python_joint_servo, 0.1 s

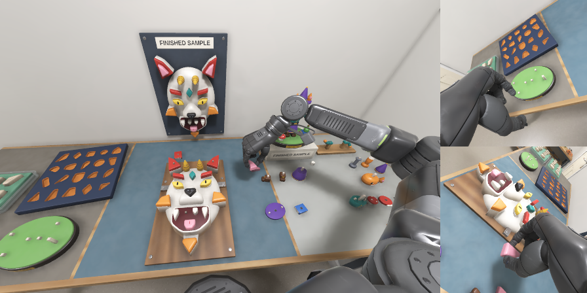R joints 75 73 -70 109 114 -71 -52, 387 -267 134, 0 -1 -100, 11 99 -1, 8, tips 15 31 124, 16 62 125, 7 45 63, -10 43 56, -22 41 51. L joints 86 118 -65 137 93 -67 23, 273 418 225, 0 0 -100, -100 0 0, 24, tips 15 -20 124, 15 -74 125, 6 -44 74, -10 -40 66, -21 -39 59. Torso joints 292. Base. Camera 89 -30 549, 69 -27 -68, -35 -94 1
right.servo_j([1.312, 1.267, -1.220, 1.906, 1.997, -1.241, -0.904])
right.gripper.move(0.008)
right.move_thumb(0.015, 0.031, 0.124)
right.move_index(0.016, 0.062, 0.125)
right.move_middle(0.007, 0.045, 0.063)
right.move_ring(-0.010, 0.043, 0.056)
right.move_little(-0.022, 0.041, 0.051)
left.servo_j([1.504, 2.055, -1.130, 2.382, 1.623, -1.167, 0.393])
left.gripper.move(0.024)
left.move_thumb(0.015, -0.020, 0.124)
left.move_index(0.015, -0.074, 0.125)
left.move_middle(0.006, -0.044, 0.074)
left.move_ring(-0.010, -0.040, 0.066)
left.move_little(-0.021, -0.039, 0.059)
torso.move(0.292)
base.move(0.000, 0.000, 0.000)

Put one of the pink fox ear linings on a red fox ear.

right.servo_j([1.354, 1.054, -1.223, 1.849, 1.930, -1.254, -0.796])
right.gripper.move(0.000)
right.move_thumb(0.016, 0.039, 0.122)
right.move_index(0.017, 0.053, 0.123)
right.move_little(-0.022, 0.042, 0.052)
left.servo_j([1.505, 2.056, -1.128, 2.382, 1.626, -1.168, 0.391])
left.move_thumb(0.015, -0.019, 0.124)
left.move_index(0.016, -0.074, 0.125)
left.move_middle(0.006, -0.044, 0.075)
left.move_ring(-0.010, -0.040, 0.065)
